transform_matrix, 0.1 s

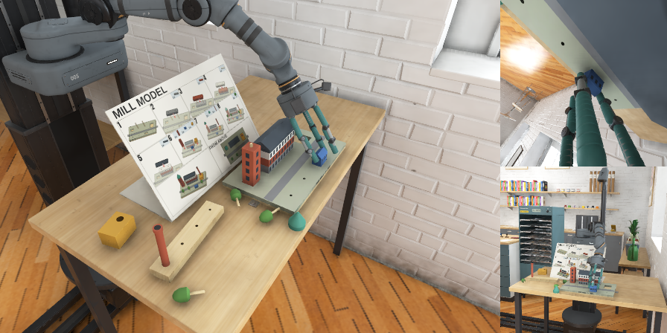R 797 263 60, 58 -1 -82, -82 0 -58, 51. Base. Camera 1066 -548 650, -43 67 -61, 84 54 0
matrix: -0.007 -0.816 0.578 0.797 -1.000 -0.001 -0.013 0.263 0.011 -0.578 -0.816 0.060; gripper: 0.051
base: 0.000 0.000 0.000

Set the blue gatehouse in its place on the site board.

matrix: -0.007 -0.816 0.578 0.797 -1.000 -0.001 -0.013 0.263 0.011 -0.578 -0.816 0.058; gripper: 0.042
